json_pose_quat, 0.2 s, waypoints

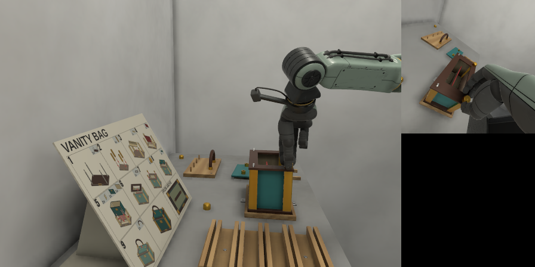R 671 165 156, 1 1 -100, -8 -100 -1, 21, tips 18 36 148, 31 77 149, 7 75 149, -13 51 68. Base. Camera 746 968 373, 19 -97 -18, -98 -19 -1
{"arm": {"position": [0.671, 0.165, 0.156], "rotation": [0.006, -0.999, 0.039, -0.003], "gripper": 0.021, "thumb": [0.018, 0.036, 0.148], "index": [0.031, 0.077, 0.149], "middle": [0.007, 0.075, 0.149], "ring": [-0.013, 0.051, 0.068]}, "base": [0.000, 0.000, 0.000]}

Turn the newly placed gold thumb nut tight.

{"arm": {"position": [0.671, 0.165, 0.155], "rotation": [0.003, -0.996, -0.087, -0.005], "gripper": 0.028, "thumb": [0.019, 0.032, 0.148], "index": [0.031, 0.079, 0.149], "middle": [0.008, 0.080, 0.150], "ring": [-0.013, 0.048, 0.076]}}
